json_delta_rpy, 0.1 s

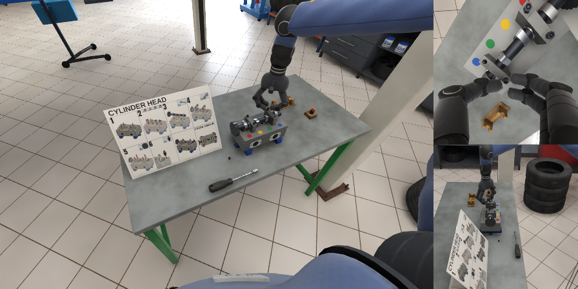R 778 -402 974, 0 0 -100, 62 78 0, 11, tips 0 -18 159, 15 17 161, -15 14 159. Base. Head -12 49. Camera 133 -24 1541, 64 -13 -76, -21 -98 0

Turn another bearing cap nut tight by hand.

{"arm": {"position": {"x": -1.5, "y": 0.2, "z": 0.5}, "rotation": {"roll": -0.5, "pitch": -0.2, "yaw": 10.5}, "grip": 0.08}}
